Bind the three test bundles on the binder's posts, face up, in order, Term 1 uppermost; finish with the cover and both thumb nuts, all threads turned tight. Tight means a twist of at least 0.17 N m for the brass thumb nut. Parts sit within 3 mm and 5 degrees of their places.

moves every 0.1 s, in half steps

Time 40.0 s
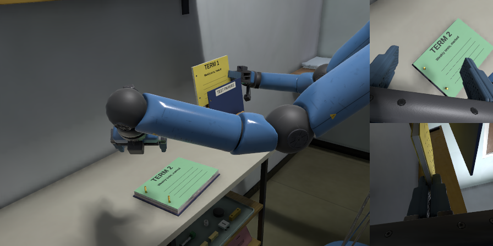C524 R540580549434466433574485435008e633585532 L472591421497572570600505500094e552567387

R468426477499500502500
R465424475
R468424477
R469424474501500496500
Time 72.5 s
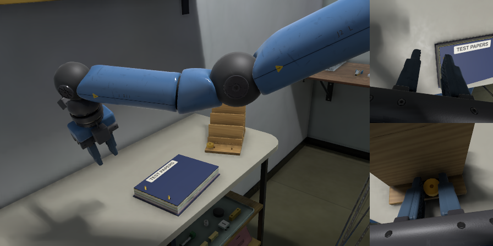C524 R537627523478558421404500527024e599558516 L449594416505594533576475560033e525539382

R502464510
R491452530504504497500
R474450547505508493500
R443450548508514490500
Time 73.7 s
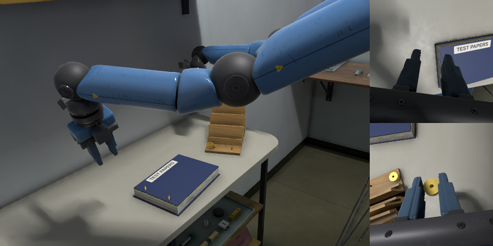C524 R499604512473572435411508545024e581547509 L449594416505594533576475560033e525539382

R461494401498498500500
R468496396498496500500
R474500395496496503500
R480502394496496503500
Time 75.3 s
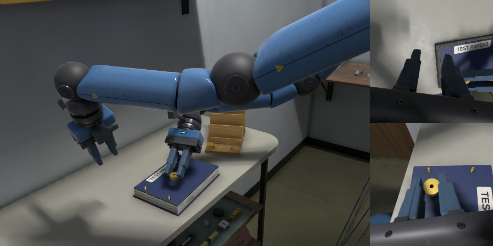C524 R489616420469559426408501540024e586566467 L449594416505594533576475560033e525539382

R497516460499504506500
R499508482
R499502496
hold
hold
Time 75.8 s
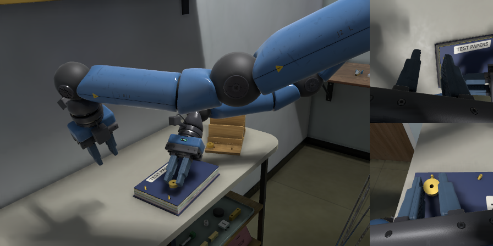C524 R489617417466558426409500541024e587566465 L449594416505594533576475560033e525539382

R496500490
R490502477
R487502472
R487504474
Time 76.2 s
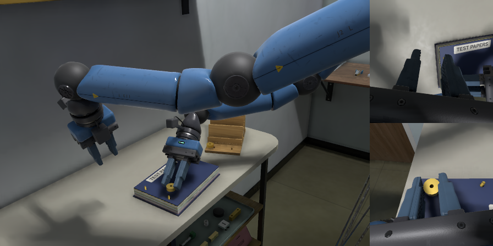C524 R487618413466558426409500541024e584564463 L449594416505594533576475560033e525539382

R491508481
R497512492
R500512498
R500510500
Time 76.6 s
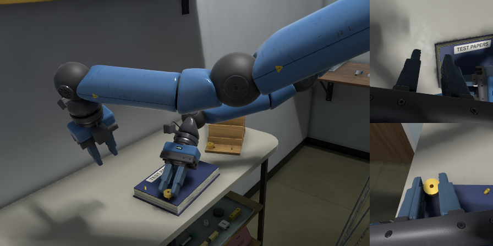C524 R486620410466558426409500541024e581561461 L449594416505594533576475560033e525539382

R500508500
hold
R500498500
hold
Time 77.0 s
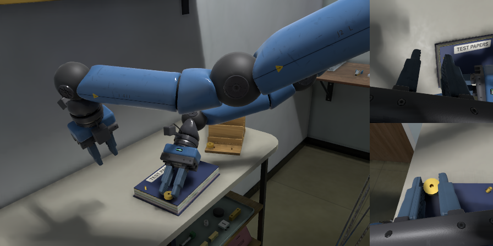C524 R486621410467558426409500541024e581560461 L449594416505594533576475560033e525539382

hold
R500498500498500500510
hold
hold
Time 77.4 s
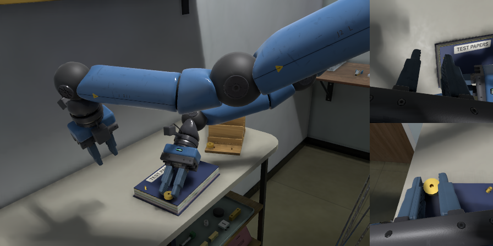C524 R486621410467558426409500541024e580560461 L449594416505594533576475560033e525539382

hold
hold
hold
R500498502
R502480502504498501500
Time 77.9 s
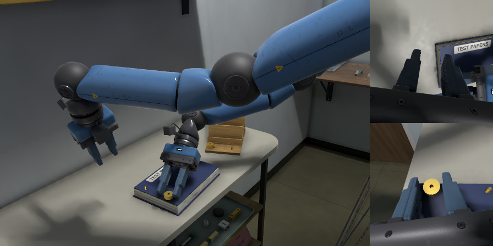C524 R486621410466558425409500541034e580560461 L449594416505594533576475560033e525539382

R504464501509490507500
R509464507526468520500
R513474516542444533500
R519484525551432538500
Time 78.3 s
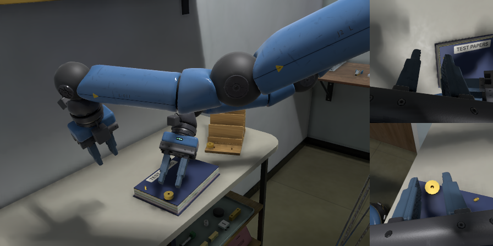C524 R487614412474567431403480517034e581560461 L449594416505594533576475560033e525539382

R523494537554428539500
R524500547553424537500
R530504554554422533500
R531506562554420529500
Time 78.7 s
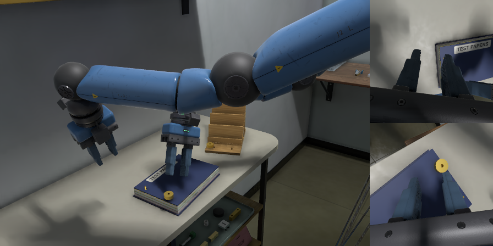C524 R493614422486586452422461452034e580560460 L449594416505594533576475560033e525539382

R532508568553418523500
R533508573552416517500
R536508579551414513500
R539506583552412505500
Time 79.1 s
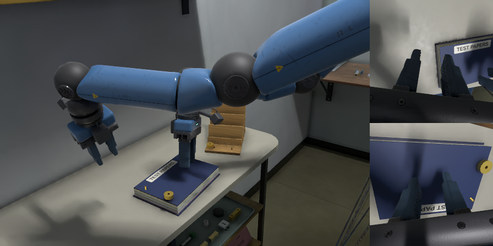C524 R500615438493598482475481405034e583562459 L449594416505594533576475560033e525539382

R541504584550412497500
R541502584549412491500
R543502582550412485500
R542502580549414475500
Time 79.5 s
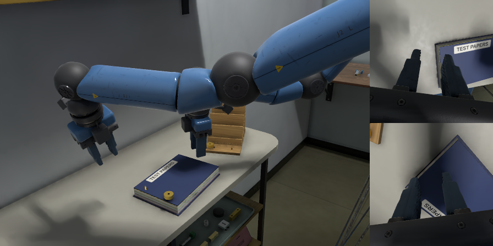C524 R509616457499598518541517410034e588566459 L449594416505594533576475560033e525539382

R540502578547416469500
R538504577546418464500
R533506571545420458500
R523508561543424456500
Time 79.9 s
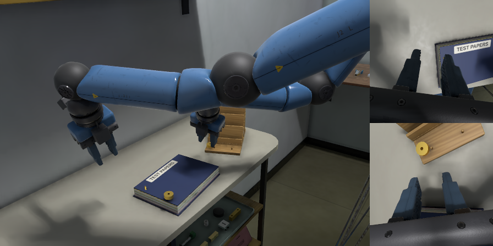C524 R516616473502586551589522460034e594571458 L449594416505594533576475560033e525539382

R517512550539432457500
R508512537531450466500
R504508522521468478500
R502504510510484488500
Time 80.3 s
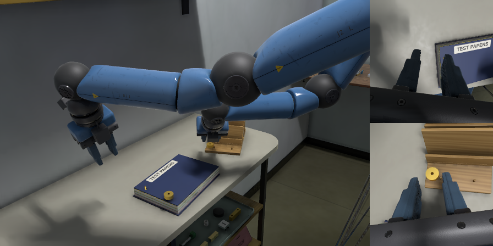C524 R519618482498572570600501501034e598573458 L449594416505594533576475560033e525539382

R500502502
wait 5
R502500500
hold
hold
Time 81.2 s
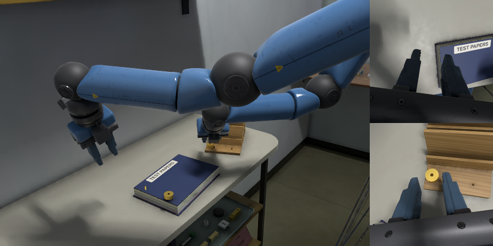C524 R519619482498571570600500503034e598573458 L449594416505594533576475560033e525539382

hold
R500510510
R500522522
R500526526
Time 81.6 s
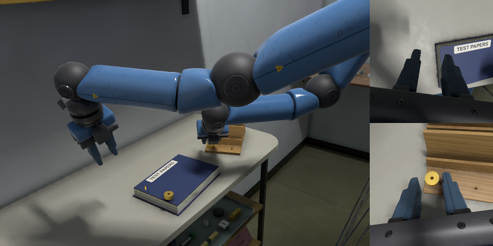C524 R519622485498571570600500503034e598573459 L449594416505594533576475560033e525539382

R500526526
R500524524
R501520520
R500510510
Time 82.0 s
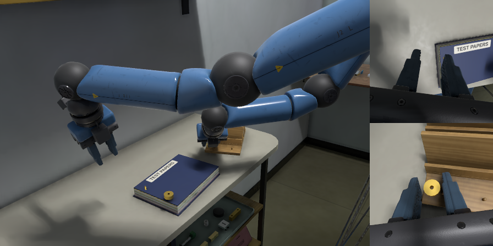C524 R519627490498571570600500503034e598573461 L449594416505594533576475560033e525539382

hold
R500498500
R500500500500498502466
hold
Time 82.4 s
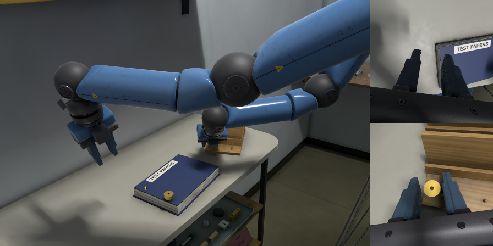C524 R519627490497571570600500504034e598574461 L449594416505594533576475560033e525539382

R500498500500500500500
hold
hold
R502500500
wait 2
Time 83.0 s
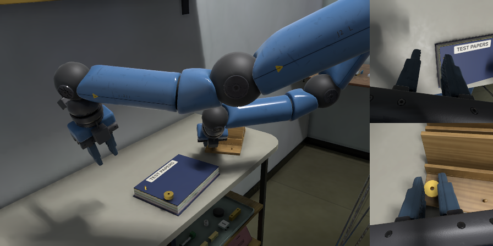C524 R519627490498571570600500503023e598574461 L449594416505594533576475560033e525539382

hold
R500484498
R501466492
R497452468498494498500
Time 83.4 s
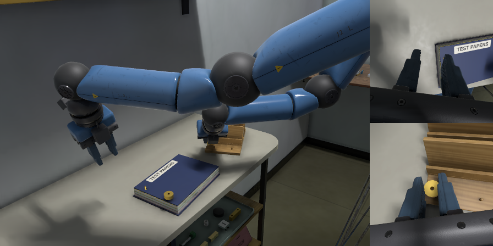C524 R519622488497571570600500504023e599574461 L449594416505594533576475560033e525539382

R488450445498484498500
R471458426495468497500
R455472414493452497500
R442484411494446499500
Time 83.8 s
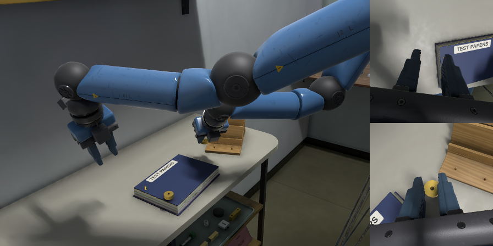C524 R511614471480574564595499532023e600574456 L449594416505594533576475560033e525538382

R438494411496446501500
R436498410498446502500
R434502410498448502500
R434504412498448502500
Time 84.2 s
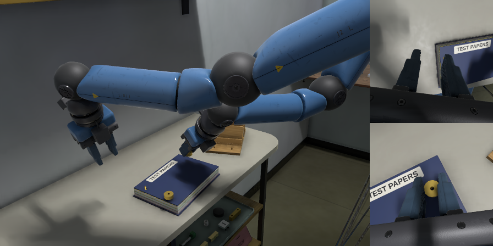C524 R496614452456575550575500566023e598572451 L449594416505594533576475560033e525539382

R434504412499448504500
R434506412501450504500
R434508412501450504500
R437508418501452504500
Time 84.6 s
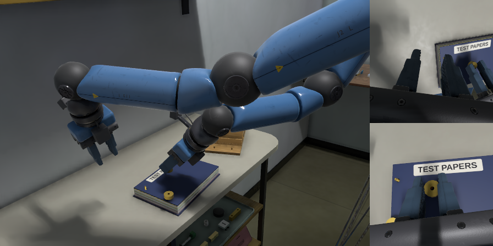C524 R482616432439573530545500589023e592567446 L449594416505594533576475560033e525539382

R445508426501456504500
R458506444501466504500
R474504466501478504500
R487502484500488502500
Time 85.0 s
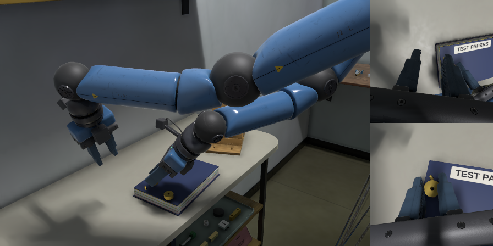C524 R474617422432571517524500597023e587561443 L449595416505594533576475560033e525539382

hold
hold
hold
R490502504
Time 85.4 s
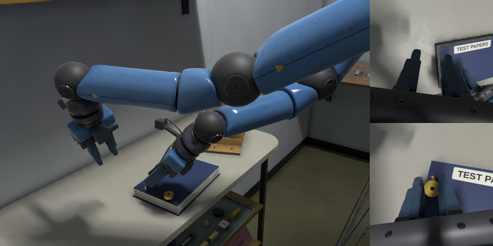C524 R474617422432571516523500597023e586561443 L449594416505594533576475560033e525539382

R479504508
R475506508
R477508508
R485508505
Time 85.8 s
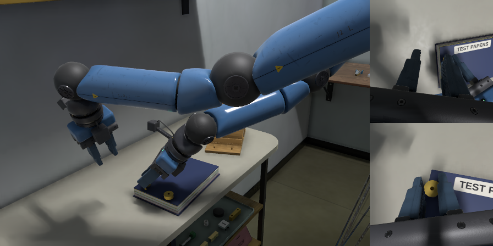C524 R468619423432571516523500597023e580555442 L449594416505594533576475560033e525539382

R494508503
R500510500
R500510500
hold
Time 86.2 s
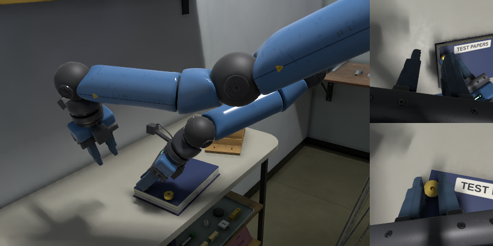C524 R468621423431571516523500597023e578552442 L449594416505594533576475560033e525539382

hold
R502502500500500500511
hold
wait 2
R500496500
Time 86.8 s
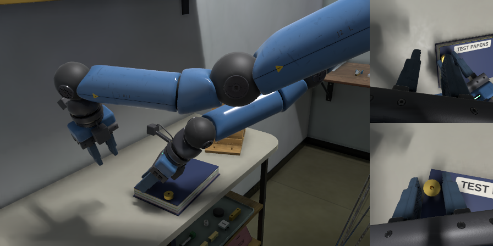C524 R468621423432571516523500597034e578552442 L449594416505594533576475560033e525539382

R500478500498502500500
R500464502490510500467
R505462505468532502500
R509468507446552503500
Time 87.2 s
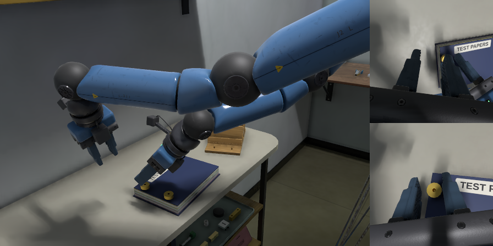C524 R468615424433573516534512593034e580555443 L449594416505594533576475560033e525539382

R514478508435564501500
R514484510431568500500
R516490511431570500500
R518496513431570498500
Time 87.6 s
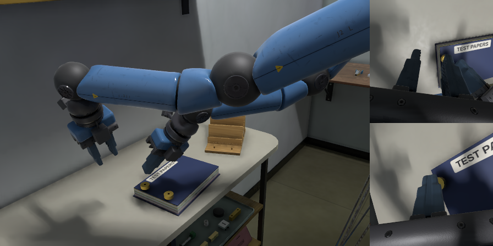C524 R471612426439579509572550548000e583559447 L449594416505594533576475560033e525539382

R521498515430570494500
R521500517432572492500
R521502515433572489500
R523504514433572487500
